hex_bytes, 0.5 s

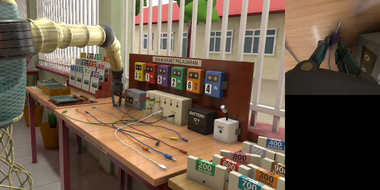R -170 398 1777, -1 100 0, 98 1 17, 26. Base. Camera 425, 1 18 98, 100 -3 0

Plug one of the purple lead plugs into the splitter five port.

803802876800800800FF1800800800
